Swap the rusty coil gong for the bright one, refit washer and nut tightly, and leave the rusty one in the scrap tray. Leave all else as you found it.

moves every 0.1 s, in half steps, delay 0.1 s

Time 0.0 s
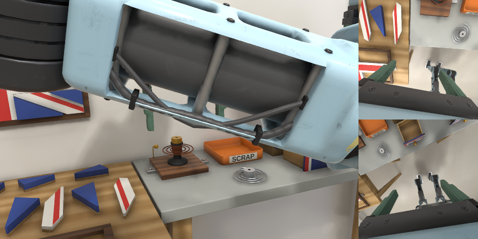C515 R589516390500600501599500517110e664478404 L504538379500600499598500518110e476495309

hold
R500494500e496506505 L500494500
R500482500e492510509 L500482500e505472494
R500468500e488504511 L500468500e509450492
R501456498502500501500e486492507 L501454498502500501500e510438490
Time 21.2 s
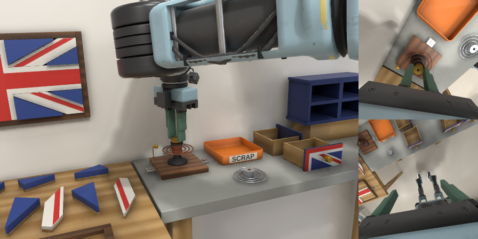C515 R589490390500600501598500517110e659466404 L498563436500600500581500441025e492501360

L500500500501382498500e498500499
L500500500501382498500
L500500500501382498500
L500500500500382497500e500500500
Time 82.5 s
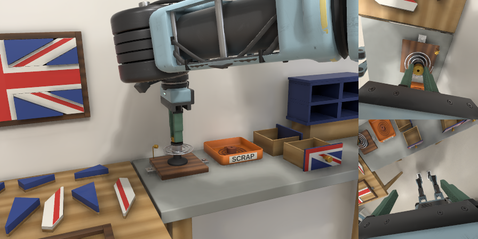C515 R589489390500600501598500517110e659466404 L498563436500600500493500600025e492502360

L500500500500616500500
L500500500500618500500
L500500500500618500500e499494502
L500500500500618500500
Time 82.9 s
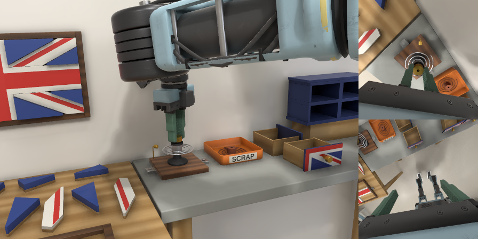C515 R589490390500600501598500517110e659466404 L498563436500600500572500569025e492502360

L500500500502618501500
L500500500502618501500
L500500500500616500500e500494500
L500500500499616502500
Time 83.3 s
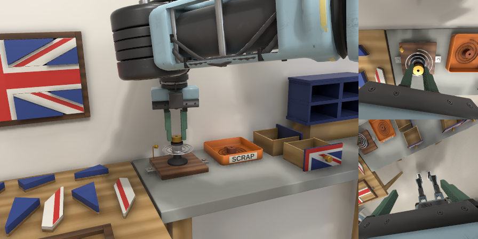C515 R589489390500600501598500517110e659466404 L498563436500600500599500487025e492502360

L500500500500618503500
L500500500500620500500
L500500500500618500500e500494500
L500500500502618501500
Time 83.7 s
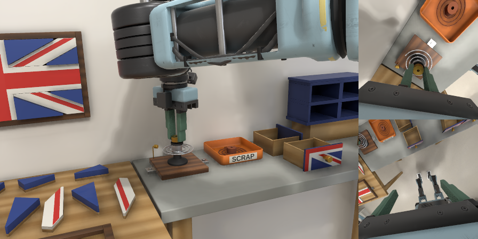C515 R589489390500600501598500517110e659466404 L498563436500600500552500415025e492501360

L500500500502616501500
L500500500502616501500
L500500500502602501510e498494499
L500500500502520501509
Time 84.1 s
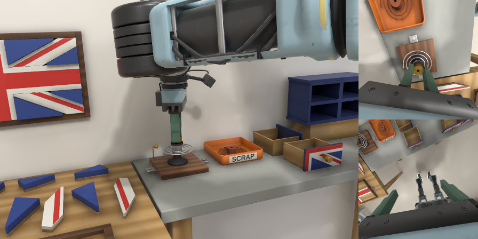C515 R589489390500600501598500517110e659466404 L498563436500600500472500404034e492501360

L500500500500432500500
L500502500500390500500
L500500500500382500500e500498500
L500500500500382500500
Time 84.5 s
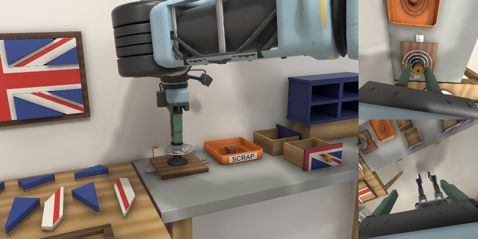C515 R589490390500600501598500517110e659466404 L498563436500600500538500407034e492501360

L500498500501382498500
L500502500501382498500
L497500500500382500500e500498500
L500500500500384500500
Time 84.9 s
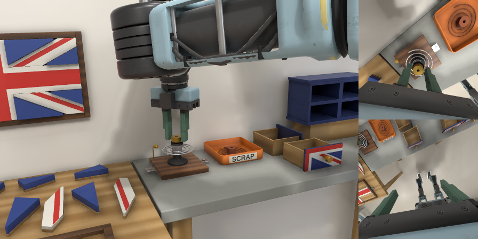C515 R589489390500600501598500517110e659466404 L498563436500600500596500472034e492502360

L502498501500384500500
L501500498498382499500e500500500
L500500500501382498500
L500500500500384500500
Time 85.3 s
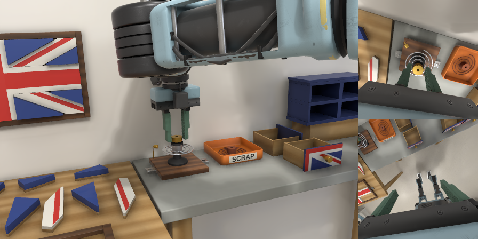C515 R589490390500600501598500517110e659466404 L498563436500600500583500556034e492502360

L500500500500384500500
L500502500500382500500e500498500
L500500500500382500500
L500498500501382498500
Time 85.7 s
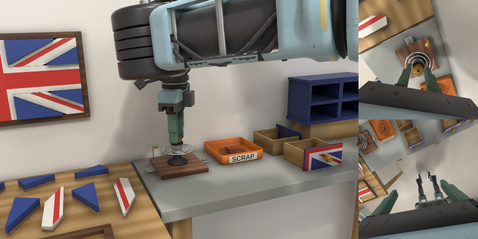C515 R589490390500600501598500517110e659466404 L498563436500600500509500600034e492502360

L500500500501398498466
L498502499500480500500e500496500
L500500500500570500500
L500500500500610500500
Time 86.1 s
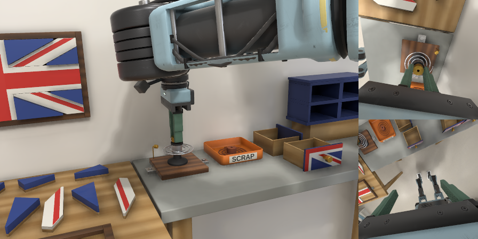C515 R589489390500600501598500517110e659466404 L498563436500600500492500600025e492502360

L500500500499618502500
L500500500499620502500e502496501
L500500500500618500500
L500500500500618500500
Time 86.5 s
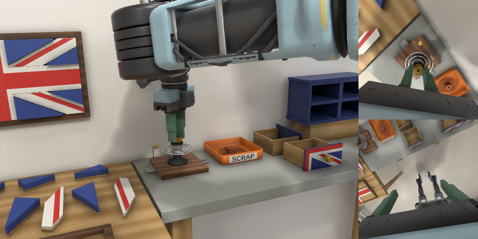C515 R589490390500600501598500517110e659466404 L498563436500600500572500569025e492502360

L500500500500618500500e500496500
L500500500500616500500
L500500500500616500500
L500500500502618501500e498496499
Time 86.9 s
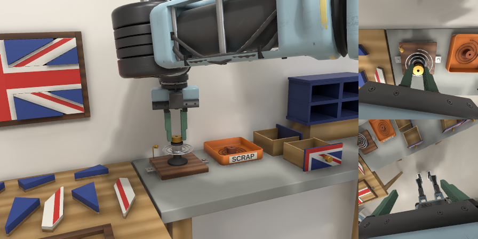C515 R589489390500600501598500517110e659466404 L498563436500600500599500488025e492502360

L500500500502618501500
L500500500500618500500
L500500500499618502500
L500500500502618501500e497494497
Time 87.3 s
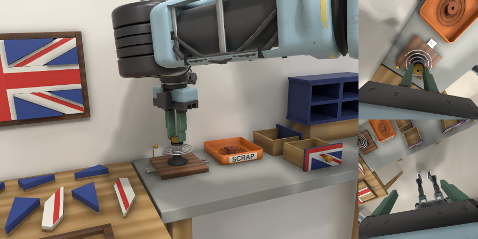C515 R589490390500600501598500517110e659466404 L498563436500600500553500415025e493502360

L500500500502618501500
L500500500502618501500
L500500500502602501510
L500500500500520500509e500496500
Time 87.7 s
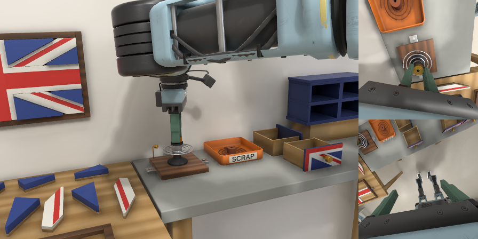C515 R589489390500600501598500517110e659466404 L498563436500600500472500404029e492501360

L500500500500430500500
L500500500500390500500
L500502500500382500500
L500500500500382500500e498498499
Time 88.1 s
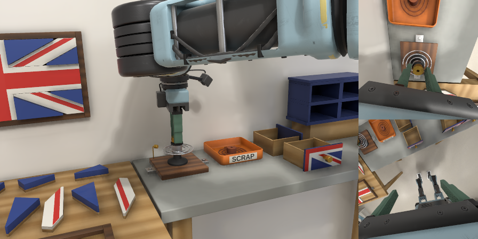C515 R589490390500600501598500517110e659466404 L498563436500600500538500408034e492502360

L500500500500384500500
L500500500500382500500
L500500500500382500500e500500500
L500500500500382500500
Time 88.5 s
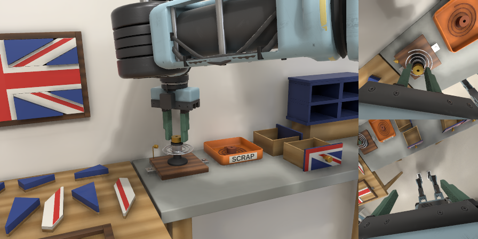C515 R589490390500600501598500517110e659466404 L498563436500600500596500471034e492502360

L500498500500384500500
L500502500500384500500e502500501
L500500500501382498500
L500498500501382498500
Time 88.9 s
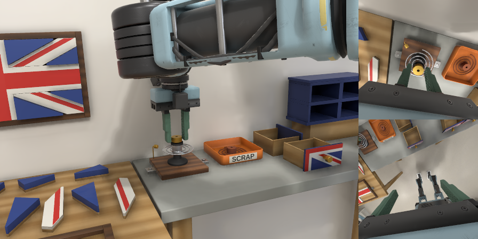C515 R589489390500600501598500517110e659466404 L498563436500600500583500556034e492502360

L500502500500382500500e500500500
L502502501500382500500
L500500500500382500500
L500498500500382500500
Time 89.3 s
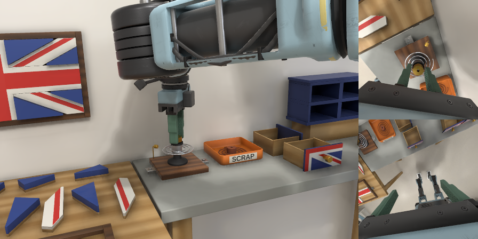C515 R589490390500600501598500517110e659466404 L498563436500600500508500600034e492502360

L500500500500392500500e500498500
L500500500500432500500
hold
L500500500501496498500
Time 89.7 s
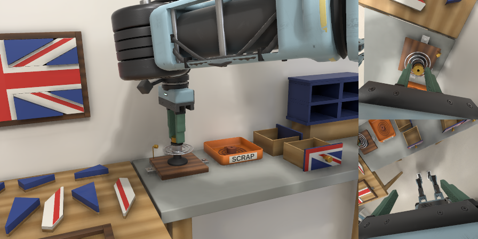C515 R589489390500600501598500517110e659466404 L498563436500600500458500591034e492502360

hold
hold
L500500500500550500466
L500500500499600502500
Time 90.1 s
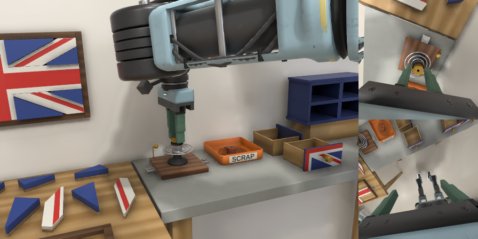C515 R589489390500600501598500517110e659466404 L498563436500600500471500596027e492502359

L500502500499616502500
L500502500500616500500e500494500
L500502500500618500500
L500502500500618500500
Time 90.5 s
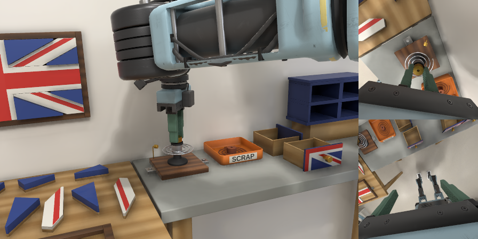C515 R589489390500600501598500517110e659466404 L498563436500600500555500583025e492502360

L500502500500618500500
L500502500500618500500e500494500
L500502500500618500500
L500502500500618503500
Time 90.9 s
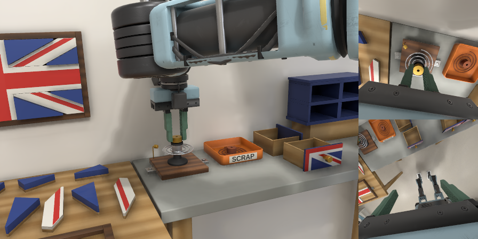C515 R589489390500600501598500517110e659466404 L498563436500600500600500510025e492501360

L500502500502618501500
L500502500500618500500e500496500
L500502500500618500500
L500502500500618500500
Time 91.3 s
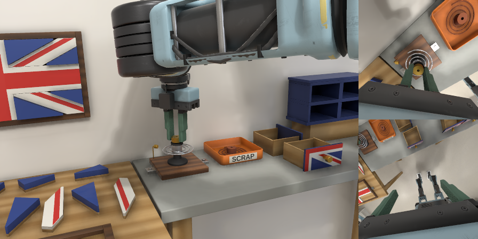C515 R589489390500600501598500517110e659466404 L498563436500600500570500429025e492501360

L500502500500618503500
L500502500502616501500e498494499
L500502500500618500500
L500502500500602500510
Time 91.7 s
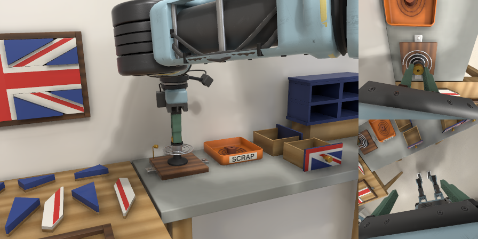C515 R589489390500600501598500517110e659466404 L498563436500600500489500401025e492501360

L500502500500518500509
L500502500500430500500
L500498500500390500500e498496499
L500498500500384500500
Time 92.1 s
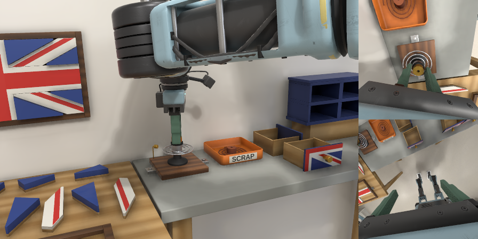C515 R589490390500600501598500517110e659466404 L498564436500600500517500401034e492501360

L500498500500384500500
L500500500500382500500
L500500500500382500500e500498500
L500500500500382500500
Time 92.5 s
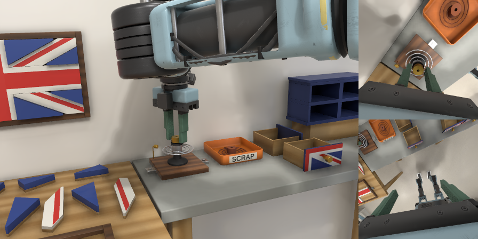C515 R589489390500600501598500517110e659466404 L498563436500600500587500451034e492502360

L500500500500382500500
L500502500500382500500e500500500
L500500500501384498500
L500498500501382498500
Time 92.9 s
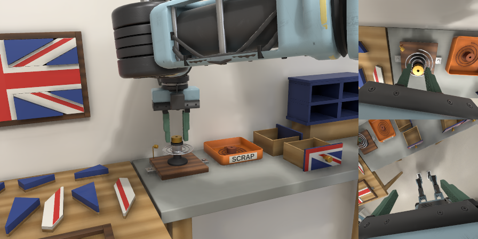C515 R589490390500600501598500517110e659466404 L498563436500600500593500536034e492502360

L500500500500382500500
L500502500500382500500e500498500
L500502500500384500500
L500498500501382498500
